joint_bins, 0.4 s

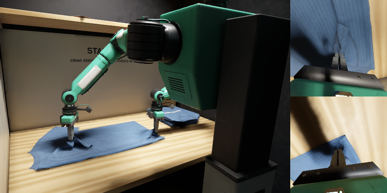R joints 63 23 -99 100 -118 77 0, 474 -39 55, -1 0 -100, -99 14 1, 2. L joints 95 -12 137 99 93 44 -21, 508 433 70, 0 0 -100, -90 43 0, 4. Torso joints 770. Base. Camera -488 525 493, 87 -44 -21, -44 -90 4

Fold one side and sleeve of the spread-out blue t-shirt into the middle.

133 132 128 143 131 133 123 0 149 122 126 158 127 132 113 14 125 128 128 128
